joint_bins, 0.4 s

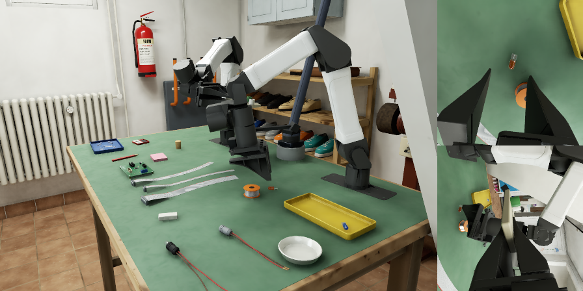R joints 25 -14 133 0 19 58, 228 -28 229, -16 98 -15, -10 14 99, 8. L joints 36 16 105 68 91 -9, 268 162 50, -12 11 -99, 71 71 -1, 53. Camera 870 774 372, -56 -78 -27, -81 59 -3

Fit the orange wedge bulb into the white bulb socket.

128 128 128 128 128 128 0 129 126 152 96 132 123 81
